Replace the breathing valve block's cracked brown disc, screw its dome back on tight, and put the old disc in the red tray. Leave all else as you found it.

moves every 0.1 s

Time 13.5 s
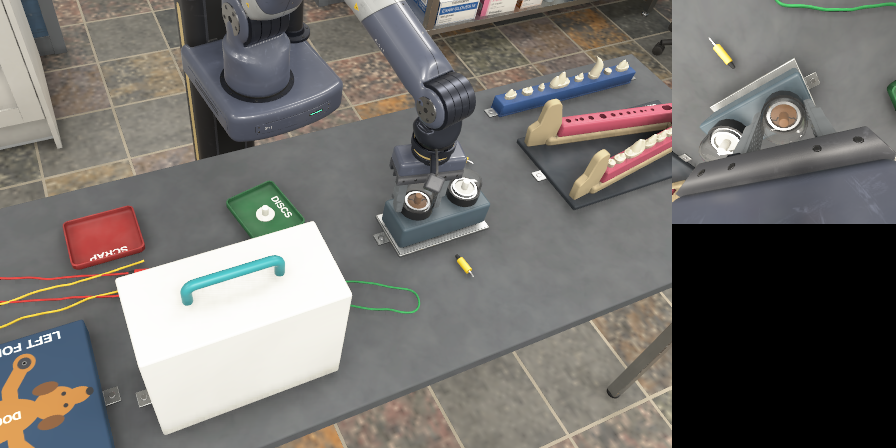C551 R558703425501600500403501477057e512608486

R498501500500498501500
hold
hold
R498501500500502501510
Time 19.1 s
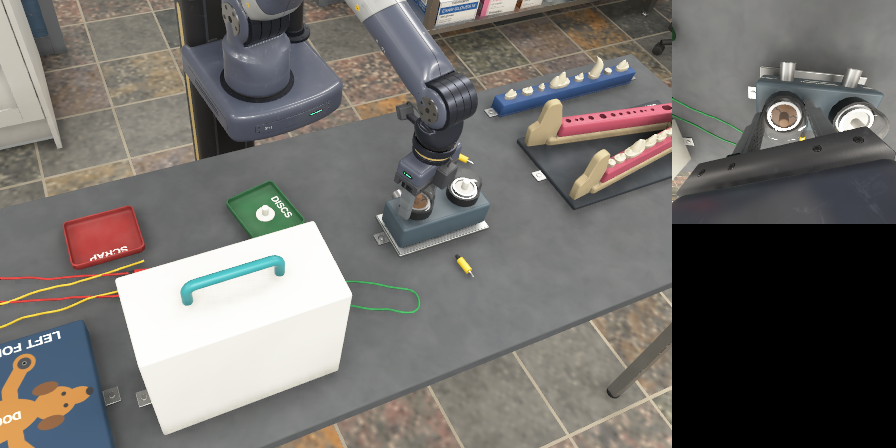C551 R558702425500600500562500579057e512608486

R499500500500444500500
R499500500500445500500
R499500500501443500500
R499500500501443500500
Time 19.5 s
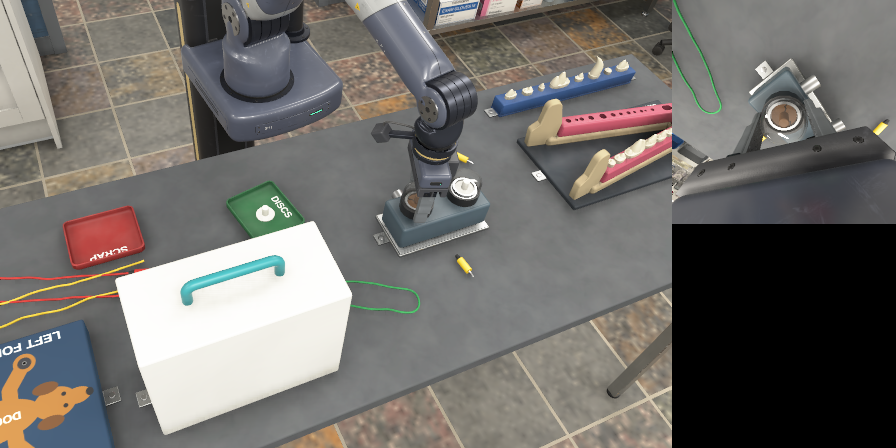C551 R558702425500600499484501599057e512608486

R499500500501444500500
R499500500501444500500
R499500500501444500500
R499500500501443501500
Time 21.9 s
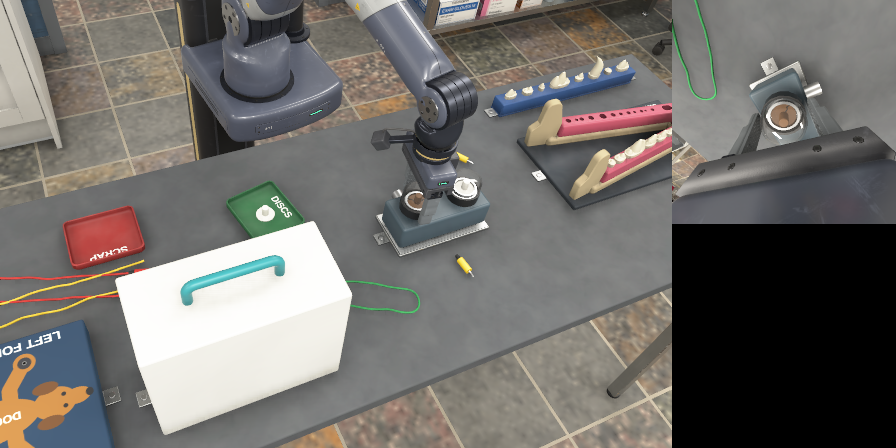C551 R558702425500600500484500599066e512608486

R499499500499557500500
R499499500499556500500
R499499501499556500500
R499500500499555500500
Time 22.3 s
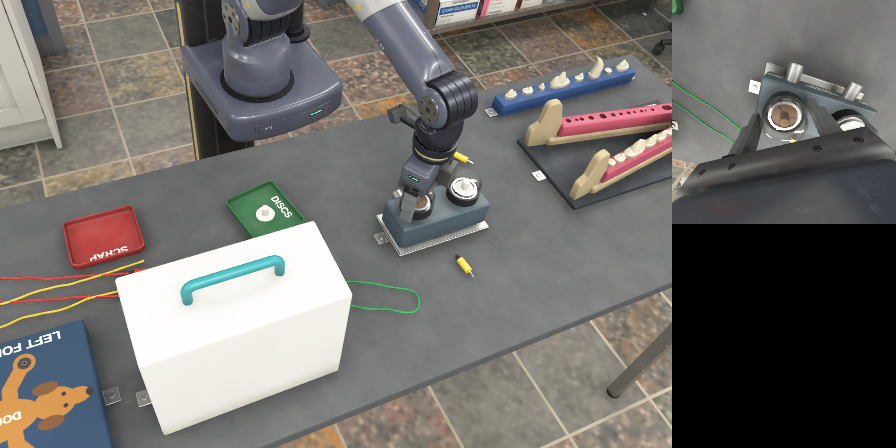C551 R558702425500600500563500578066e512608486

R499499500499556499500
R499499500500557499500
R499499501500556500500
R500500501500556500500
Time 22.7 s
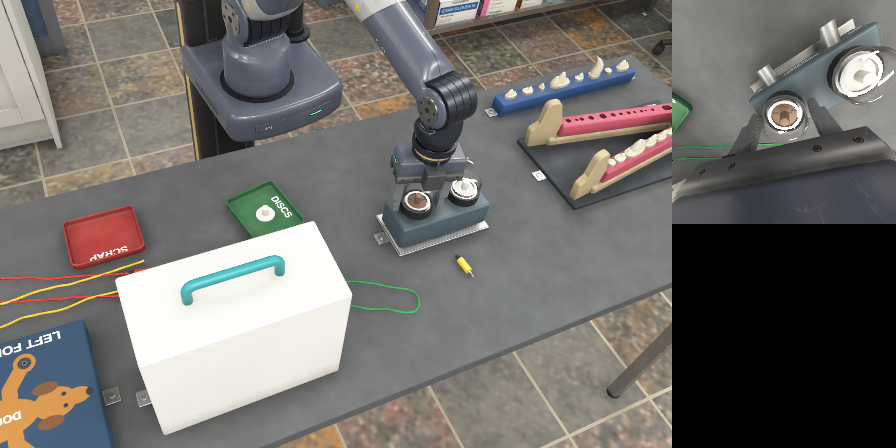C551 R558702425500600500600500505066e512608486

R500499501499555500500
R499499500499555500500
R499499500499556500500
R499500500499557500500
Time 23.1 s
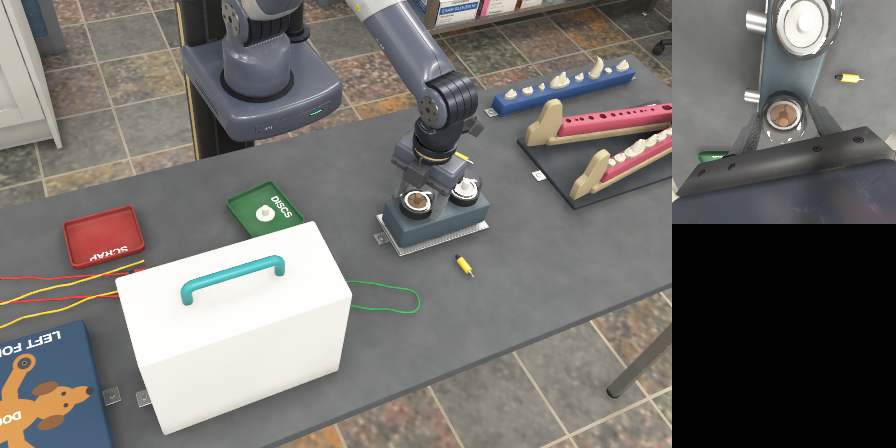C551 R558702425500600500571500429066e512608486

R499500501499556500500
R499499501499552500500
R499499501500532500500
R499499500500512499500
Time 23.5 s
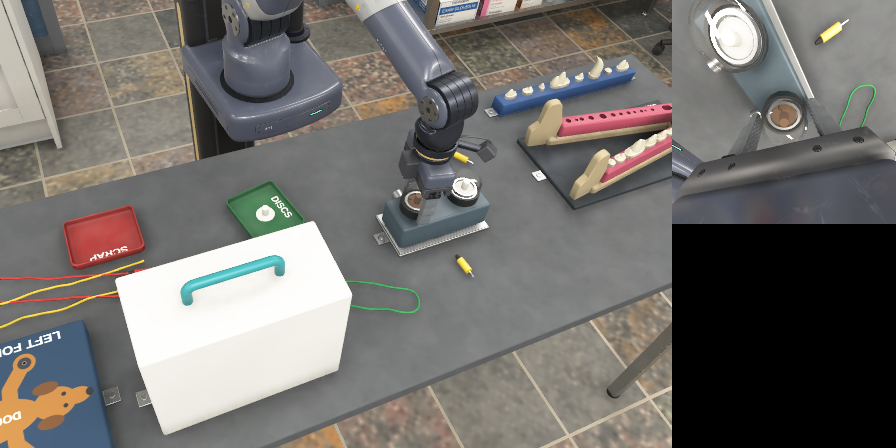C551 R558702425500600500518500402066e512608486

hold
R499499501500500500500
hold
hold
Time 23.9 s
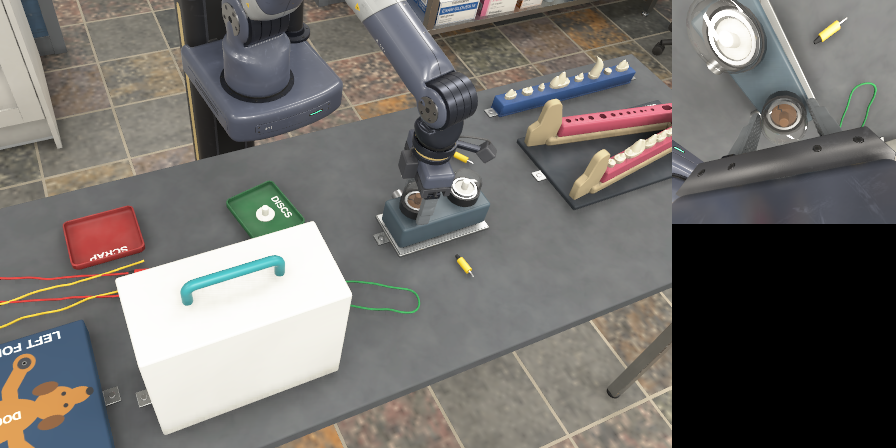C551 R558702425500600500518500402066e512608486

R499499500500498500460
R499499500500496500460
R499499500500490500460
R499500500500481500490
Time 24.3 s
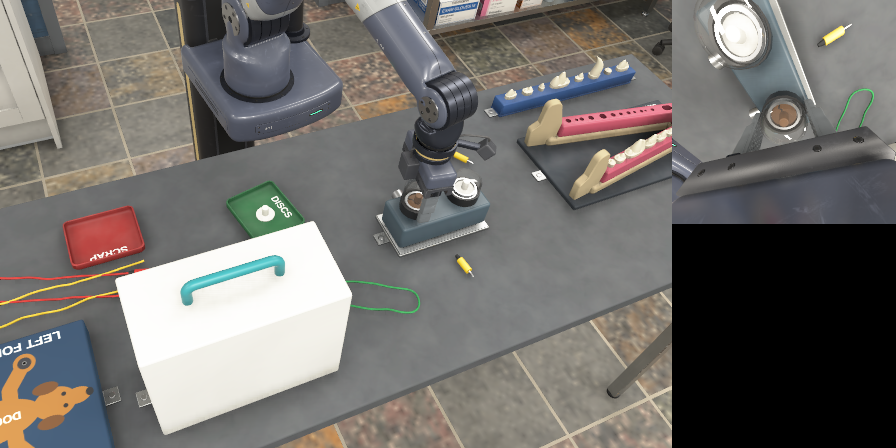C551 R558702425500600500529500404058e512608486

R499500500500466500490
R499500500500453500490
R499500500501447500500
R499500500501445500500
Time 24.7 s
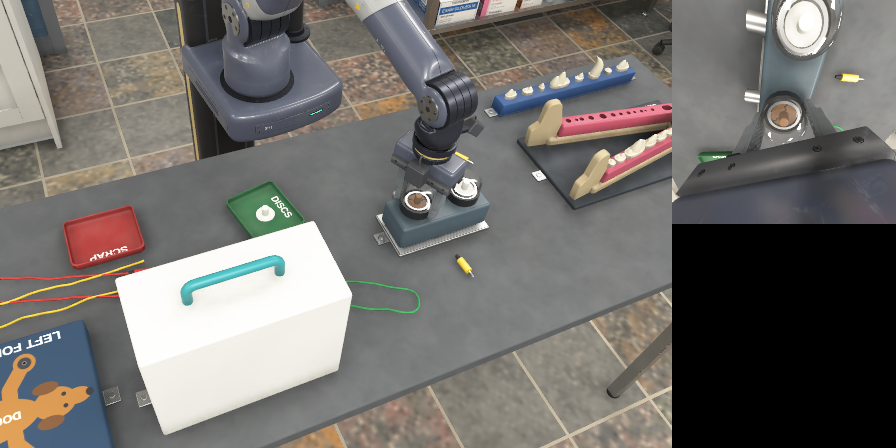C551 R558702425500600500583500445058e512608486

R499500500501445500500
R499500501501446500500
R499500501501446500500
R499500501501446501500
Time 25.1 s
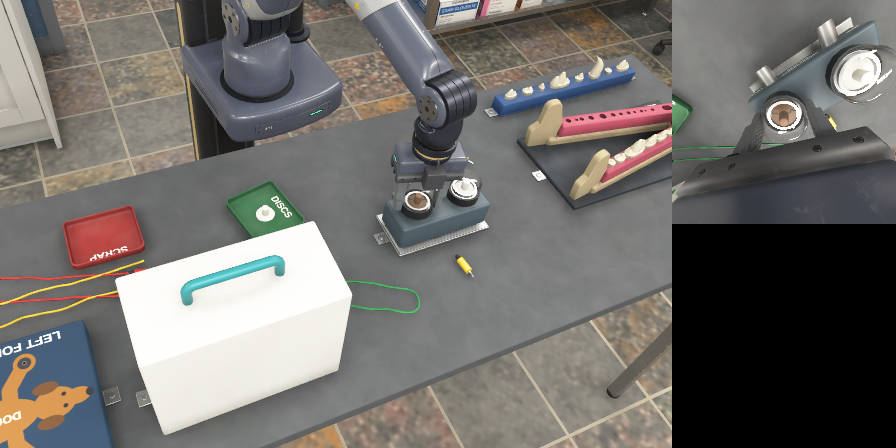C551 R558702425501600499597500523058e512608487

R499500501501446501500
R499500500501445501500
R498500500501445501500
R498500500501445500500
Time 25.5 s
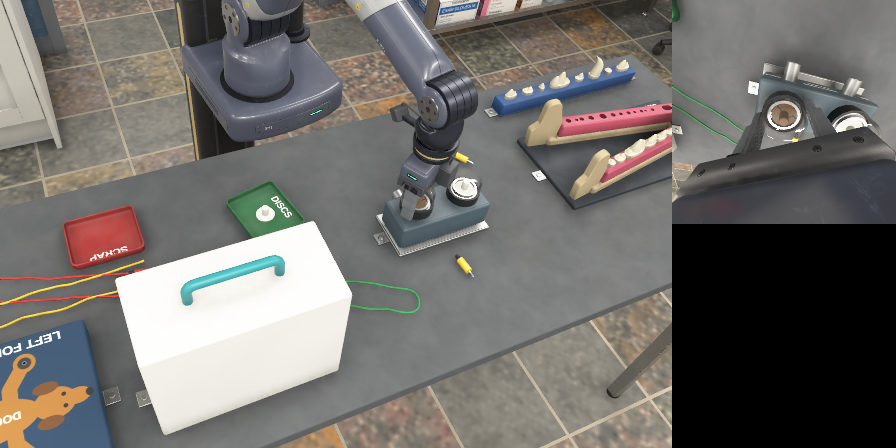C551 R558702425500600500550500586058e512608486

R498500500501444500500
R498500500501445500500
R498500500501445500500
R498500500501446500500
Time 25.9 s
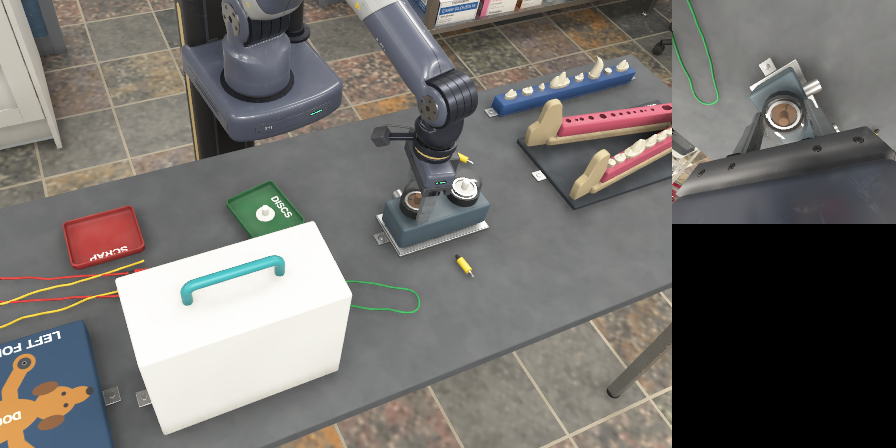C551 R558702425500600499471501596058e512608487

R498500500501445500500
R498501500501445501500
R498501500501445501500
R498501500501445501500
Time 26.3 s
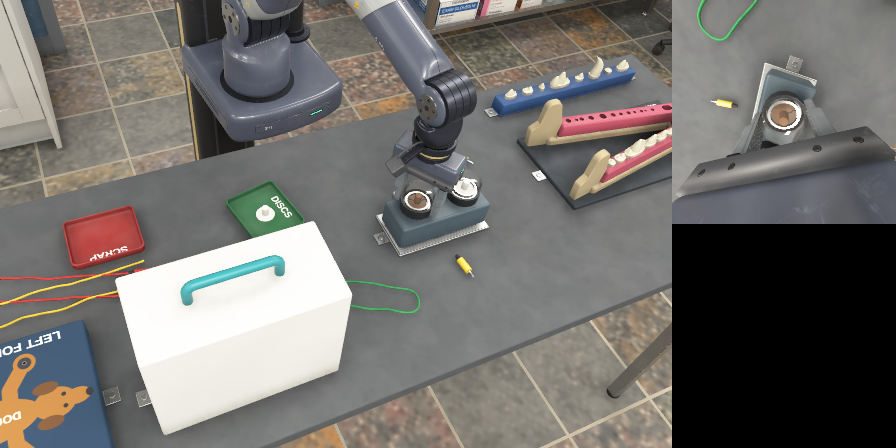C551 R558702425501600499410501544058e512608487

R498501500501445501500
R498500500501448501500
R498498500501460501500
R499497500500474501500
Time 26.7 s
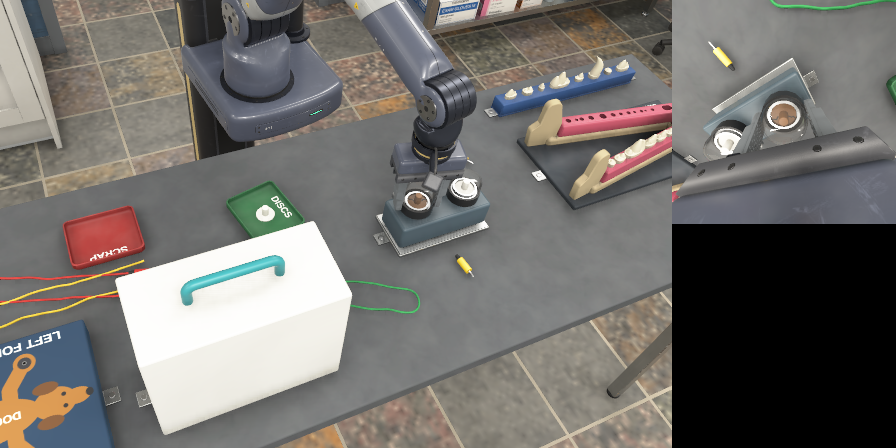C551 R558702425501600500402501479058e512608487

R499496500500487501500
R499497500
hold
hold
R499494500
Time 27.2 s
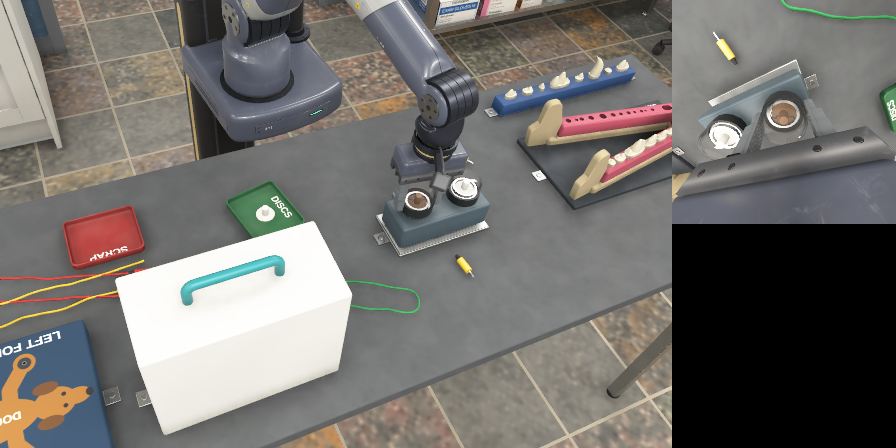C551 R558701425500600500404500472058e512608487

R499487501
R497476502
R492469505
R479475514500501500500
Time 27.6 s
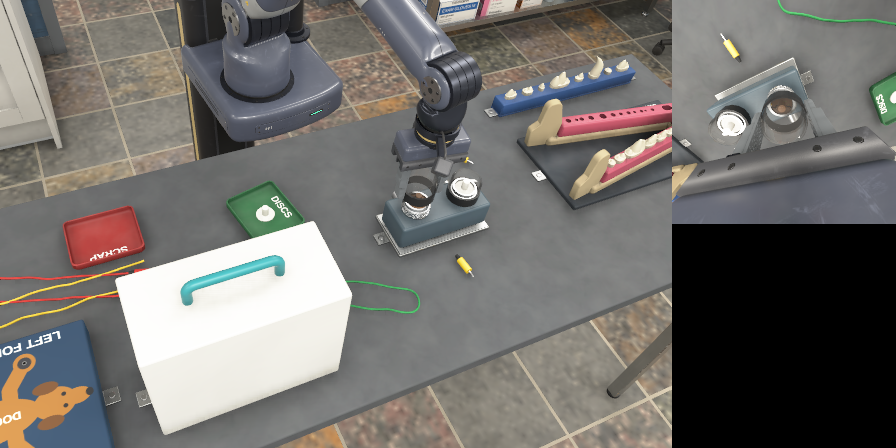C551 R556692426500600500404500472058e509605490

R467489523500502500500
R461503526500502500500
R461515526500502500500
R465525524
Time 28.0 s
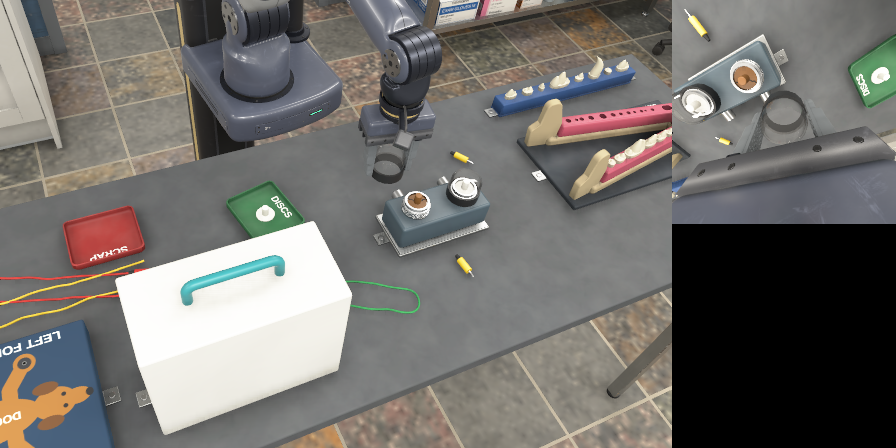C551 R542693436500600500403500475058e500598500

R470532520500501500500
R478540515
R485543510501501500500
R491538506
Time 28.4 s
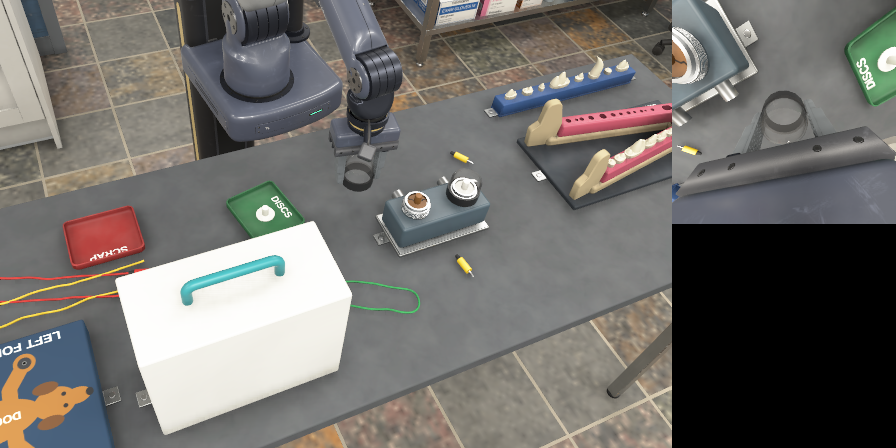C551 R532709444500600500403500476058e498597500

R496529503500500500500
R499520501
R500512501
R500505500
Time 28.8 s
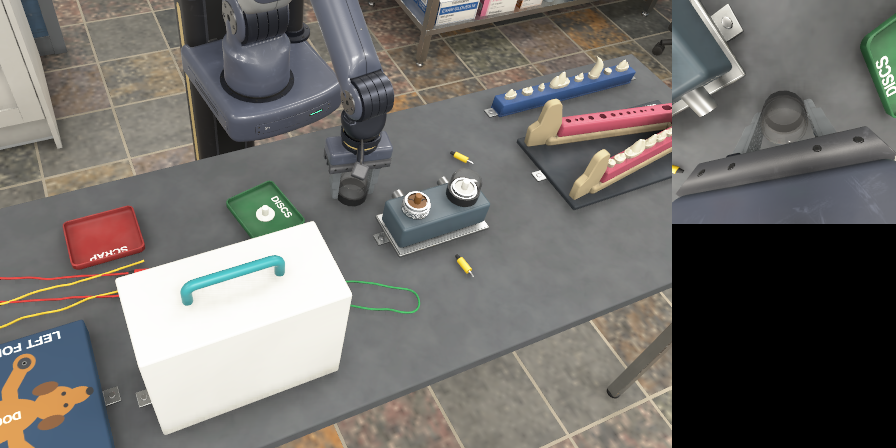C551 R531719444500600500403500477058e501600495

R499502500
hold
hold
R499500500500500501512
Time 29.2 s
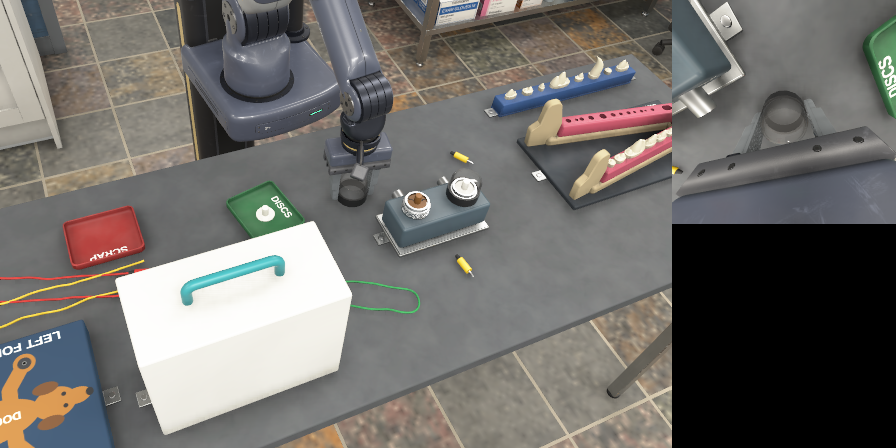C551 R531719444501600500403501476058e501600495

hold
hold
hold
hold
hold
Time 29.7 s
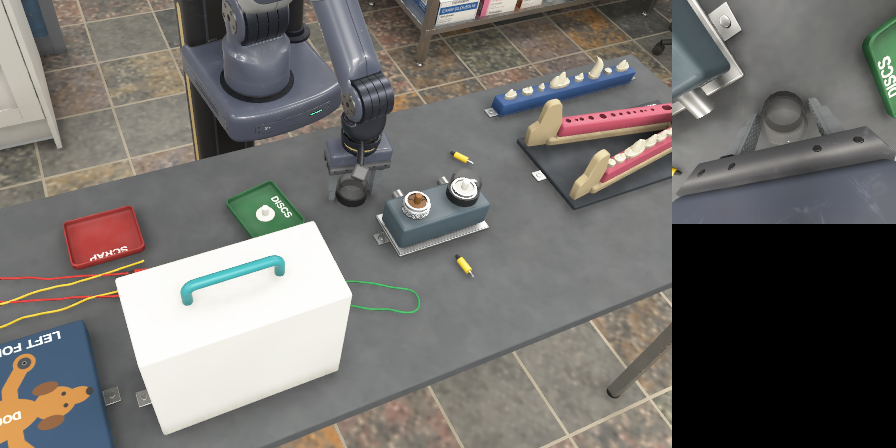C551 R531719444500600500403500476070e501600494

R499495501
R499489501
R500478499499500499500
R502465498498500499500
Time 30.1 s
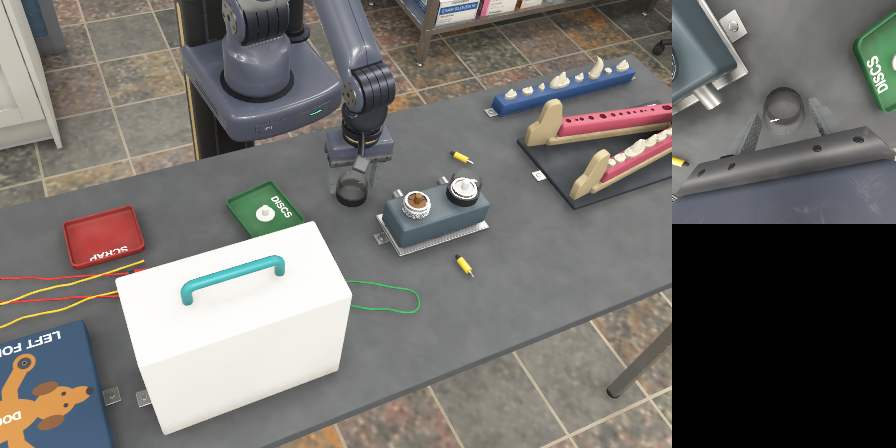C551 R531712444500600499403500476070e499599497

R510456493494500498500
R523456484488500497500
R533462475482500495500
R540466470478500494500
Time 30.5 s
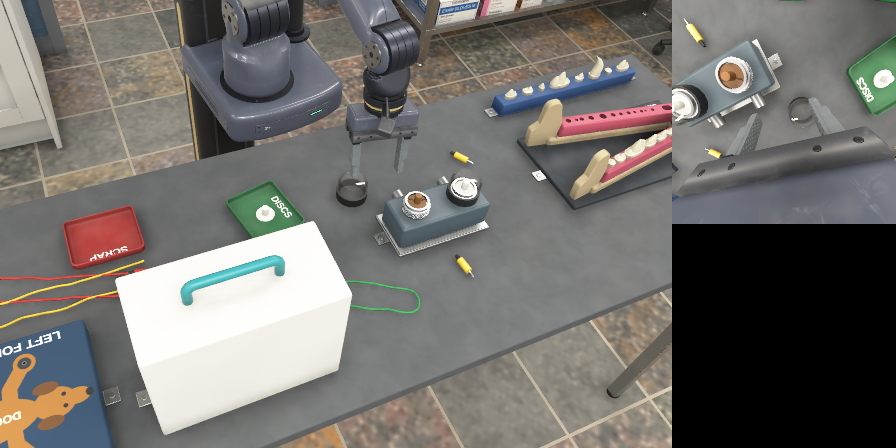C551 R542695436505598479403500476070e497595506

R542472470478501494500
R541480471481501494500
R533490477486500495500
R519502487492499497500
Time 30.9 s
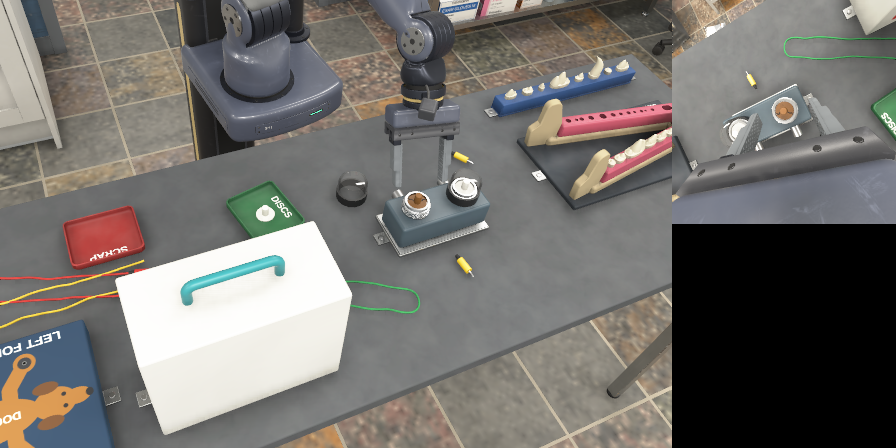C551 R557688424510589456403500477070e501596506

R507506495
R501504499
R499501500
hold
hold
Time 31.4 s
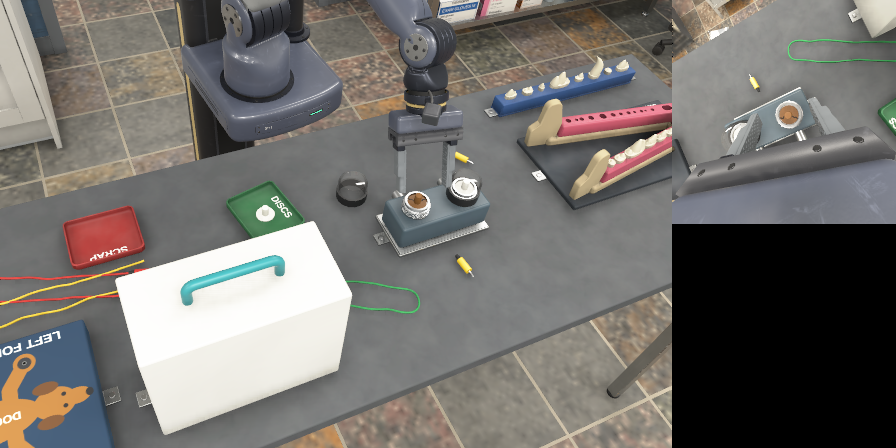C551 R558690423511588454403500477070e503597505

R499503500500500500460
R499507500500500500460
R498512500500500500462
R498515500
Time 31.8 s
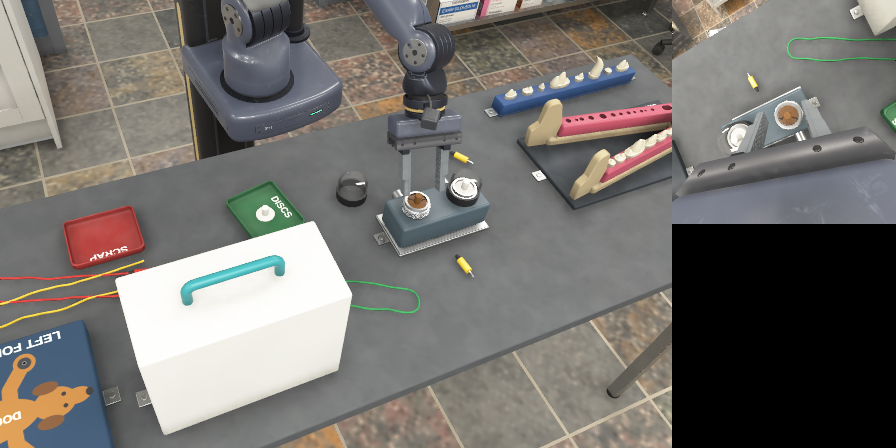C551 R558692423511588454403500477046e503597504

R498514500
R499509500
R499504501
hold
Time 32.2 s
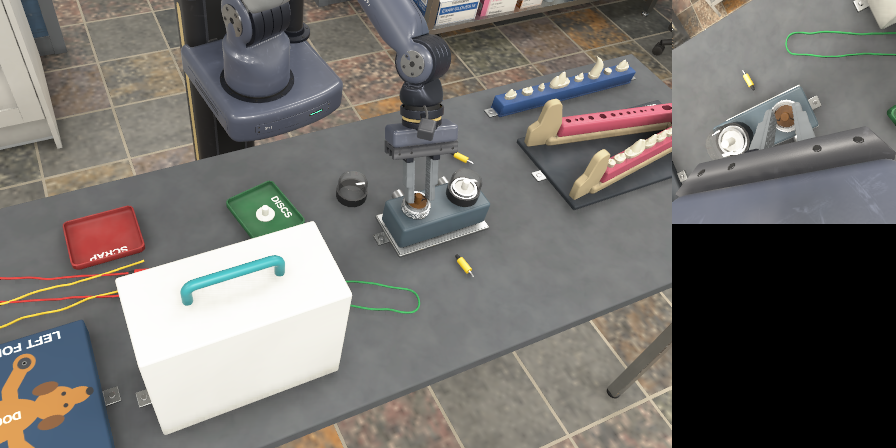C551 R558697423511588454403500477026e505598502

hold
hold
R500499500500500500483
hold
hold
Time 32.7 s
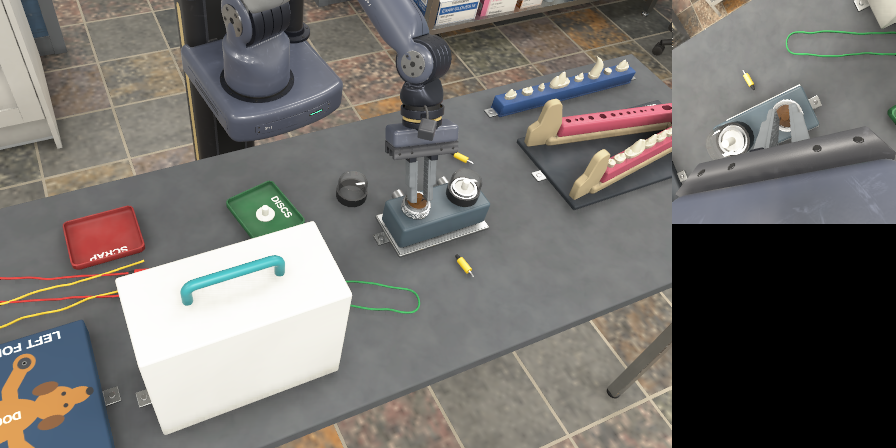C551 R558697423511588454403500477013e505598502

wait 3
R499499500500500500497
R499499500500500500497
R499499500500500499497
R499500500500500499497
R499500500500500500497
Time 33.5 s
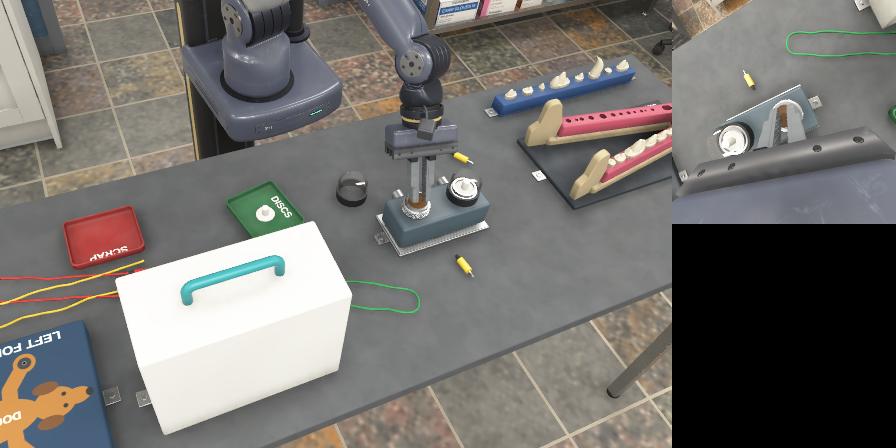C551 R558697423511588454403501477011e505598502

R499500501500500500497
R499499501500500500497
R499499500500500500497
R499499500500500500497
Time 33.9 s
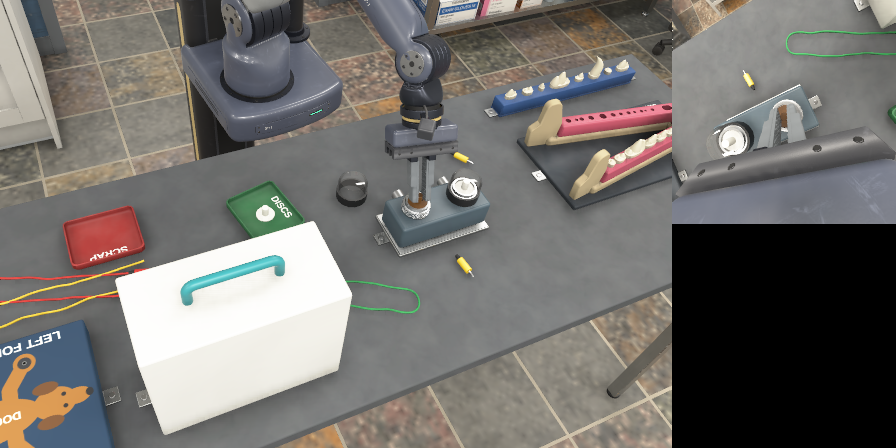C551 R558697423511588455403500477011e505598502

R499500500500500500497
R499500500500500500497
R499500500500500500497
R500500500500500500504
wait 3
R499494501500500500492
R497485500500501500500
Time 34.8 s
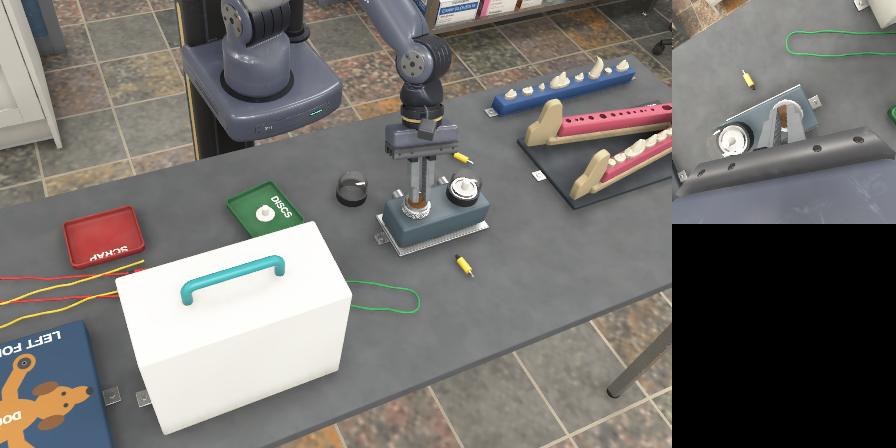C551 R558696423511588455403500477011e505598502

R490473499499502500500
R480465498499504500500
R464470496500507500500
R451480494500510500500
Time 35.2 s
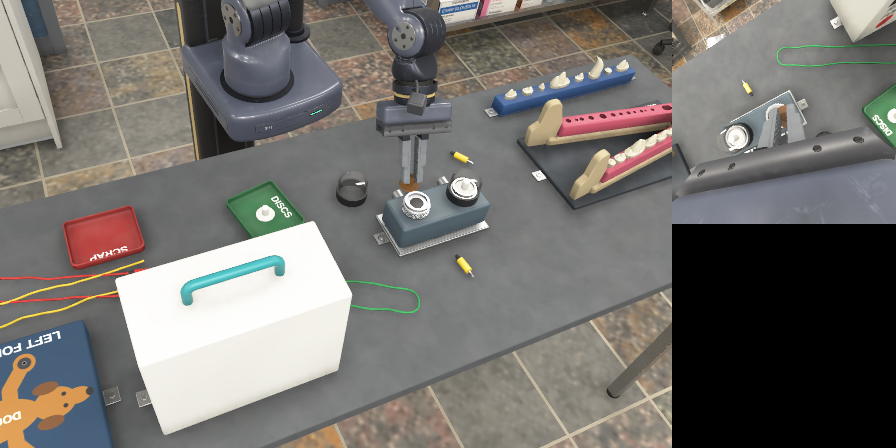C551 R550684423508588453401500483011e497594509

R444491493500512500500
R442498493500513500500
R441503493500513500500
R442506494500514501500
